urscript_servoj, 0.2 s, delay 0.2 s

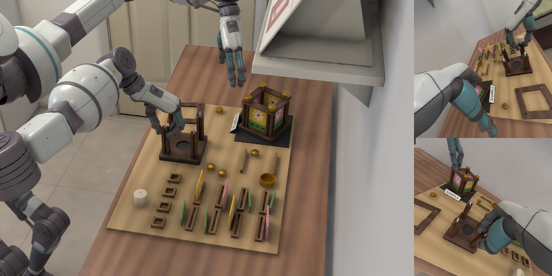R joints 144 14 -88 115 71 -82 86, 607 211 112, 0 4 -100, 95 31 1, 13, tips 21 40 153, 34 73 155, 8 74 154. L joints 24 102 25 98 125 -69 -33, 653 514 166, 0 -2 -100, -72 70 -1, 119, tips 21 14 152, 30 -130 154, 6 -130 154. Torso joints 284. Base. Camera 1351 -858 1114, -39 68 -62, 87 49 0
servoj([2.5052, 0.2505, -1.5432, 2.0005, 1.2324, -1.4305, 1.5021]) # right
rq_move(227) # right
set_thumb([0.021, 0.040, 0.153]) # right
set_index([0.034, 0.073, 0.155]) # right
set_middle([0.008, 0.074, 0.154]) # right
servoj([0.4184, 1.7885, 0.4294, 1.7036, 2.1733, -1.1957, -0.5794]) # left
rq_move(0) # left
set_thumb([0.021, 0.014, 0.152]) # left
set_index([0.030, -0.130, 0.154]) # left
set_middle([0.006, -0.130, 0.154]) # left
set_torso([0.284])
set_base([0.000, 0.000, 0.0000])

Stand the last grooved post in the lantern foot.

servoj([2.4956, 0.2501, -1.5498, 2.0048, 1.2193, -1.4283, 1.5085]) # right
rq_move(219) # right
set_thumb([0.021, 0.038, 0.153]) # right
set_index([0.034, 0.075, 0.155]) # right
set_middle([0.008, 0.076, 0.154]) # right
set_base([0.000, 0.000, 0.0002])
